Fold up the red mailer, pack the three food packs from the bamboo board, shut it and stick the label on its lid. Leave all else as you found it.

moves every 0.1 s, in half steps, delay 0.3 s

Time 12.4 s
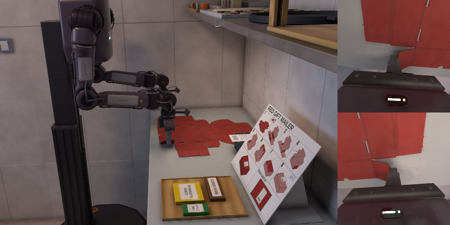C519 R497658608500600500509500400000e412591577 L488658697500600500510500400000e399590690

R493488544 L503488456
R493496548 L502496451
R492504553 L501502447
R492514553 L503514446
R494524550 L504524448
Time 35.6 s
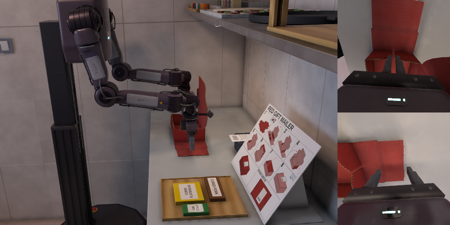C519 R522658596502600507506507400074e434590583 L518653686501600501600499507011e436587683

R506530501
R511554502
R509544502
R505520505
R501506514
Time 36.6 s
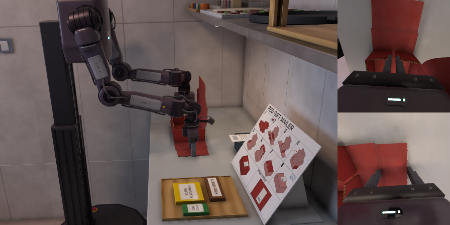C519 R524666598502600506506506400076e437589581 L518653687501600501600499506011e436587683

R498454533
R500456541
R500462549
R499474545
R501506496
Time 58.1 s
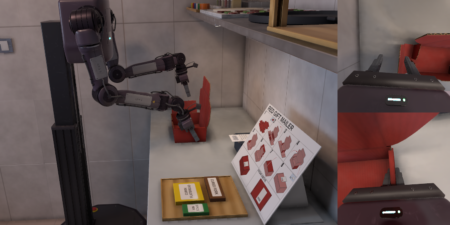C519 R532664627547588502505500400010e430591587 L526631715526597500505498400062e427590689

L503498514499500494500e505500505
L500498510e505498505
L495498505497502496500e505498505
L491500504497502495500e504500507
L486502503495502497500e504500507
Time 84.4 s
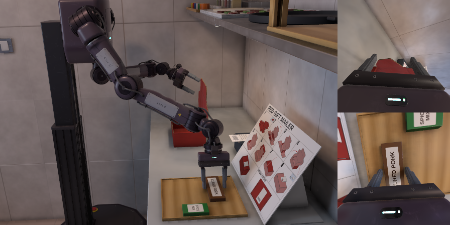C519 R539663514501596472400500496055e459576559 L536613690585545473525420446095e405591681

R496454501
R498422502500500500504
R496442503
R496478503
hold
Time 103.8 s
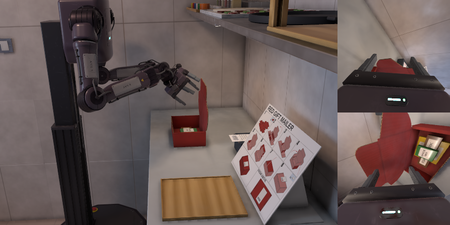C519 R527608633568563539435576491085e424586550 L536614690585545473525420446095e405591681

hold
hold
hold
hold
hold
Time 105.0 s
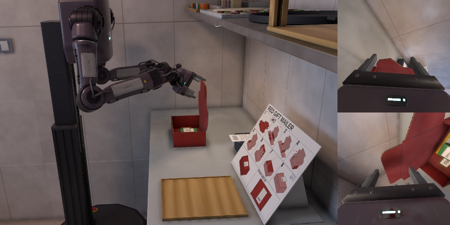C519 R535599631573544552450586498085e424584548 L536614690585545473525420446095e405591681

R531516502500500500483
R515514501501500496500
R494514499501500494460
R485514499500500492460
R487514498500500492460
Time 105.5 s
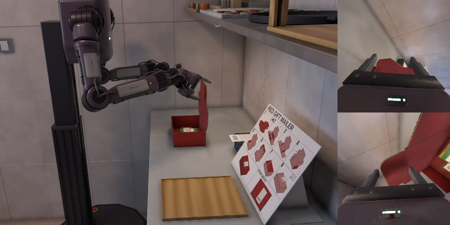C519 R542603632573544552450586498085e429585550 L536614690585545473525420446095e405591681

R489522498500500488460
R487540498497500486460
R488554500496500482462
R490558500498500478500
R494544499499500474500
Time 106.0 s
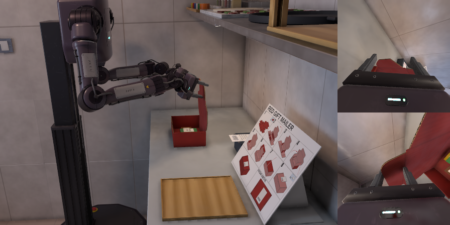C519 R540602632579531553463593500051e424585550 L535613690585544473525419446095e406591681

R496510501502500467500e491502508
R490504500501500463500e498502511
R490502500501500463500e501506516
R494502499501500463500e506508521
R498502500503500463500
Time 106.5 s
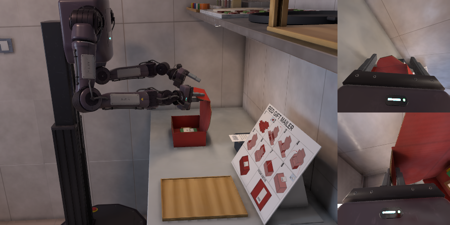C519 R539610632584509553490599500013e419586552 L536614690585545473525420446095e406591681

R500504500503500463500
R498502500502500469500
R498498500499500494500
R500496500498500521540
R498496498500502533540
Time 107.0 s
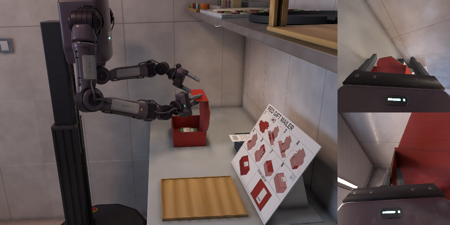C519 R538610632582479553524597501013e422589558 L536614690585545473525420446095e406591681

R498498498499502535540
R498498498499500535540e497490474
R499498494499500535540
R495496476494500530540
R489492457487502525540
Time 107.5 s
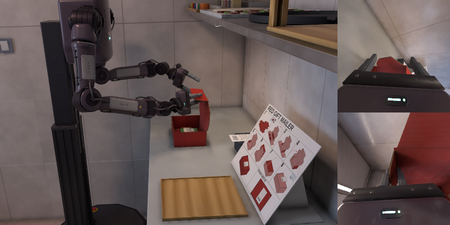C519 R537610632585495553506600500025e419587554 L536613690585545473525420446095e405591681

R484488432479504518540
R483490416474502513540
R492496410471502508540
R503506414468500502540e505460444 L502498498
R514512420467500498535e513464453 L517500493
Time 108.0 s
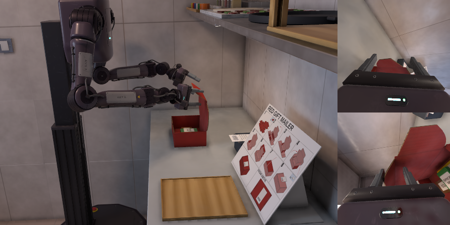C519 R536608622584523550479597490052e416582543 L536614690585545473525420446095e405591681

R523516430467498497500 L532500485
R533514463469498498500 L535500483
R544510497473498497500 L536500485
R556508534477496498500 L535500483
R560502555481496498500 L534498485
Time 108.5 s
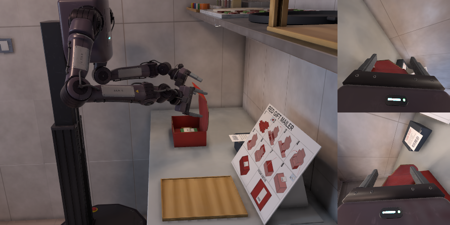C519 R539611598583540539477588459092e419572529 L541613687585545473525420446095e410591681

R537498542 L519498492
R507498515 L504498499
hold
R494496499500500500500 L494496499
hold
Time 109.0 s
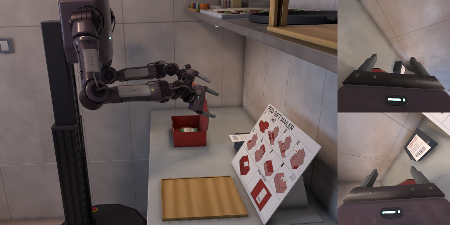C519 R552613605583544534479581445095e431578537 L549614684585545473525420446095e416591681

R501500504 L500500500
R501500514 L500498488498500500500e498502511
R497498523 L493496477e491502518
R482496520501498504500 L480496482498502502500e486502511
R466496515502494508500 L467498486497504507500
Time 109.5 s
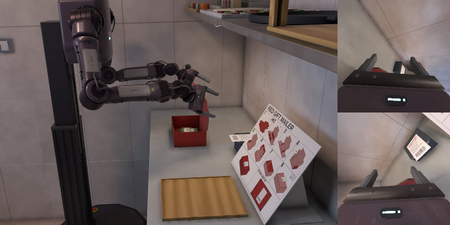C519 R552613606583545534479581445095e431578538 L549614683585545473525420446095e416591681

R461498518504492509500 L463498479494508511500
R460498524507492513500 L464500473493510514500
R464498534509490516500 L469500466491510514500
R470500535509490516500e512496498 L473500467489510515500
R474500534509490516500 L477500468489510516500
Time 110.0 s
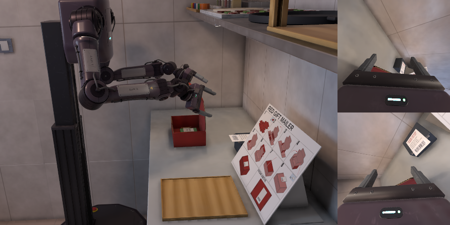C519 R547613608579549536477579444097e429577536 L544613680582549470528420446097e411591683

R476500533509490516500 L481502467491510516500
R485498536507492513500 L489500464492508512500
R491500536504496509469 L493500465494506509469
R495504524 L496506478
R499510506502498500500 L499512496498500498500
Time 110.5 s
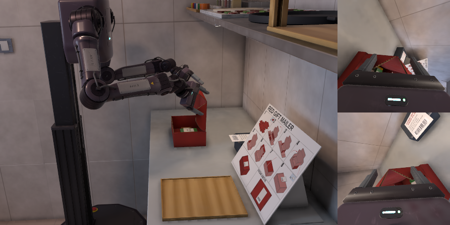C519 R539614616567557547470579447096e431577536 L537614671571557459534421449096e413591682

R500514498 L501514504
R501514496502500498500 L501514506
R501514496 L501514506500500498500
R497522495501500496500 L497516507499500496500
R483522495500500490500 L481520508500500492500
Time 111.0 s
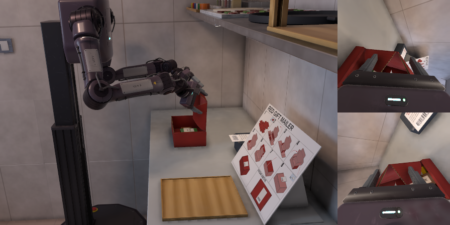C519 R539615620564559549468579448069e433578539 L537617667568558456536421451078e415591681

R462522495497502486500 L462522506502500487500
R452524495497502484500 L454524505501498484500
R452528495497500484500 L454526505503498483500e434492505
R458532496497500486500 L458528506503498485500e437492521
R460534496497502486500 L460532506504498487500e444490513
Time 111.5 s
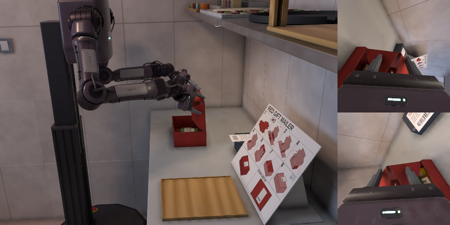C519 R534618620570550551477583449067e424578536 L532618667574550455526417451067e405590680

R462538495497502486500 L462536506504498487500
R464540495495502487500 L464538505504498487500
R468542492496502489500 L467540509502498489500
R471538489498502490500 L469538510502498491500
R471538487498502492500 L470538512502498491500
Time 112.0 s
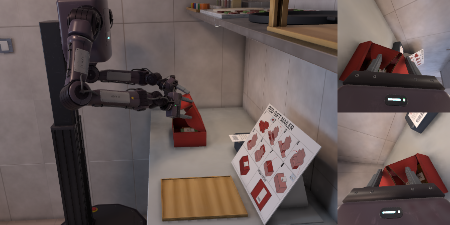C519 R522623619577537551492586450066e413577535 L520624667581537455512414451066e390588682

R471536487498502492500 L470534514500498492500
R480522490 L480522510501498496500
hold
hold
hold
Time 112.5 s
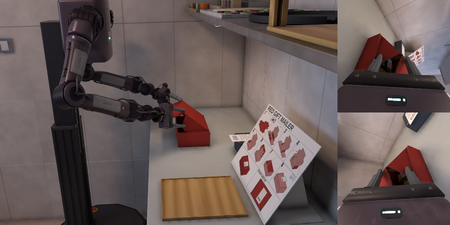C519 R514633617581530551499586450065e407577537 L512634669585530456505413450065e385586683

R494478471500502502480e498476470
R488456449503502504500
R489450464510506510500
R493454485516510517500
R498456500517512521500
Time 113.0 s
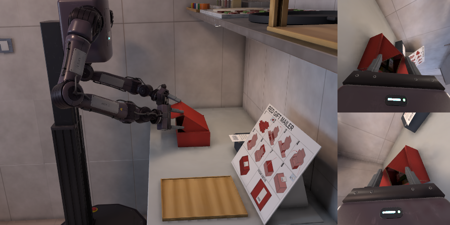C519 R513630612581531550498586450065e406572530 L512634670585530456505414450065e385586683

R500460508519514523500
R498466521519514525500
R495474538519514525500
R494486560519514523500
R490498580519514523500e502550559
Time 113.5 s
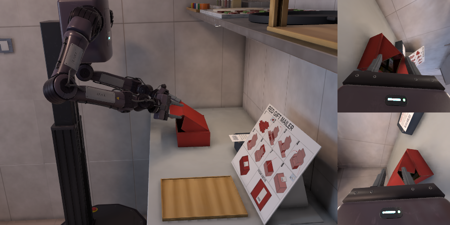C519 R512619609580537547479591463045e404568527 L512634669585530456505414450065e385586683

R489500588519514523500e504552569
R489502588519512523500e503548575
R489504578518512521500e502540571
R493510565516510517500e504530560
R500522539508506511500
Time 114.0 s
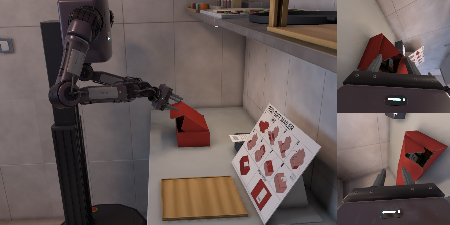C519 R510616628576548544453587487045e404581544 L512634669585530456505414450065e385586683

R503530514503502504500 L497496505
R502518502 L496474521
R500504500 L496454542502500502500
L502462561510502510500
L514480571520506518503
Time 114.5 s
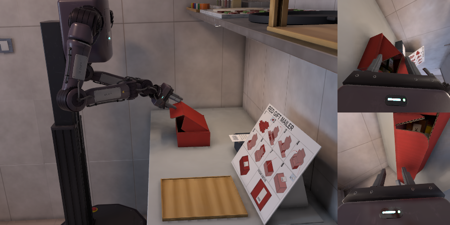C519 R510621640573552544443582498045e405586553 L512634670585530456505414450065e385586683

L531492561525508522500
L543500542525510522508
L553506520527512521500
L560510504528514519514
L565514497526514519500
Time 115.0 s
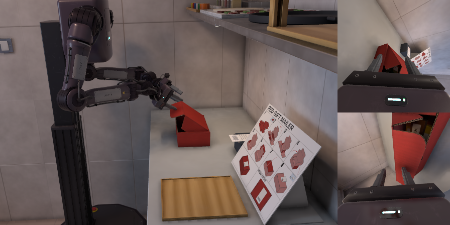C519 R510621640573552544443582498045e405586554 L516627686577548459514424437065e392589698

L565514497526514519505
L565514497526514519500
L564514495526516519504
L559512488526516517500
L551514480524516520500
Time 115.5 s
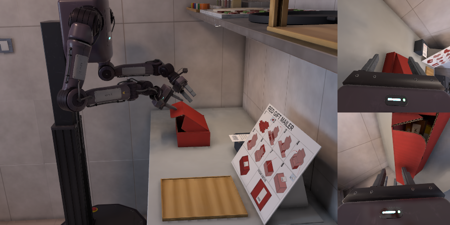C519 R510621640573552544443582498045e405586553 L534630688561571465516446418084e418590708

L537516462521518522500
L525514444517518523500
L512516428513518526500
L503516416511520526503
L500518410509518525500
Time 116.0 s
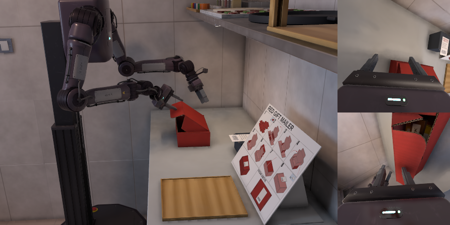C519 R510621640573552544443582498045e405586553 L548635683542587474511466406088e441585708

L500520410508514521500
L500522408504510511500
L499520413503504504500
L498512447
L499502484500500500500
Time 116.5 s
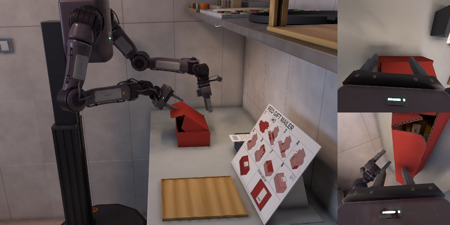C519 R510621640573552544443582498045e405586553 L550641661516596479501478402091e461575695

R498500500
hold
hold
hold
L496498501
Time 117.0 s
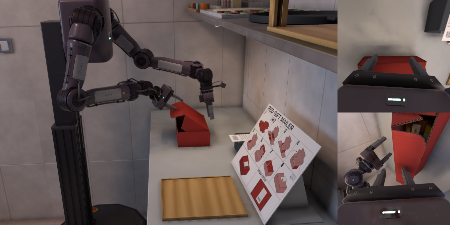C519 R510621640573552544443582498045e405586553 L551644649514597480500480402091e464572689

L496496501
hold
hold
hold
L492528500
L485554497500502500500
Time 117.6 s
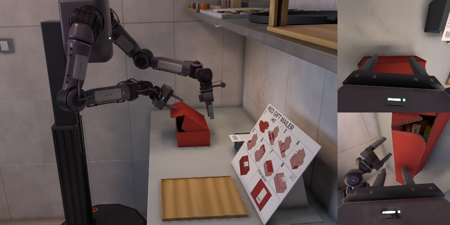C519 R510621640573552544443582498045e405586553 L551644649514597480500479402091e464572689

L481552498
R498502500 L484534499
R502514500500502500500 L488518500
R504528501
R508532500500502500500
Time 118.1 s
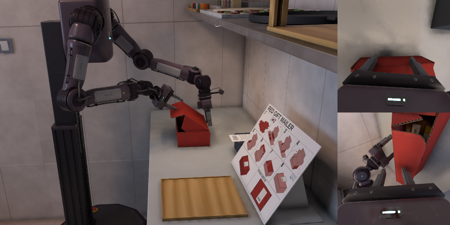C519 R510622640573552544443582498045e405586553 L548654648514597480499479402091e463573689

R511530502
R519528502
R523526502
R516526501
R506530501
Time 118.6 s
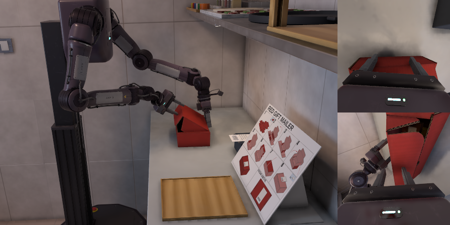C519 R513630640573552544442582499045e406587556 L548654648514597479499479402091e463573689

R498534500 L492502502
R494532499500500502500e509502502
R491528498498500513500
R489522498499500525500
R485512499498500533500
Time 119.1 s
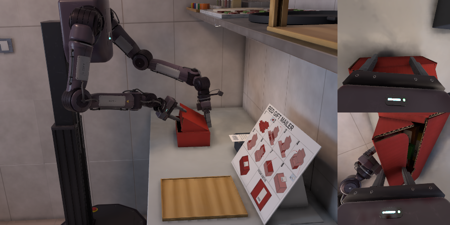C519 R514637640573552544442582499046e407588558 L548655648514597479499479402091e463573689

R482506500499500535500
R478508500498500531500
R478516500499500525500
R482526500501500514500
R486534501e507500503
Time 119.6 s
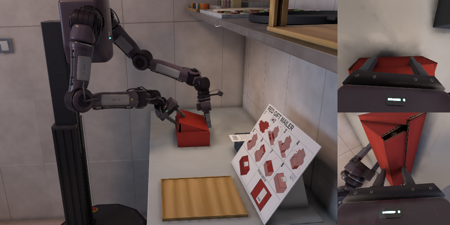C519 R510642640556571543422562498046e410589560 L547655648514597479499479402091e462573689

R490536500
R496532501
R500518500
R500504500
hold
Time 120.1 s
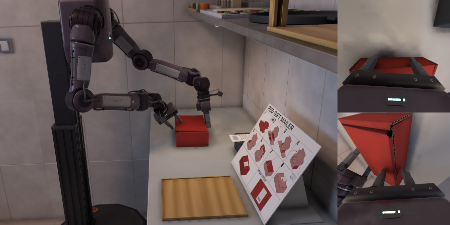C519 R507650640551574544418557499045e410589561 L547655648514597480499479402091e462573689

hold
R489464486498502490500 L503462516502500491500
R483430467498502480493 L503430534505498485500
R493434446499502476500 L486442560503494483500
R512454428499502474487e482474440 L471470581499492486500
R529470419498502472500 L468486592498490488500
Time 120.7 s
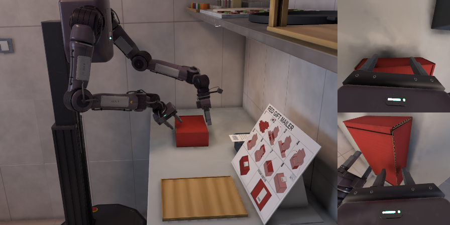C519 R506644636557571542422563499045e406587556 L548647652520596482498482402091e458577693

R540480414498502470485 L468490594498488488500
R549490417498504470500 L464492595496490489500
R553498420500504469500 L462490595496490489500
R556506425498504470500 L462490595498490488500
R563510426498504470500e529504494 L465490589498490488500
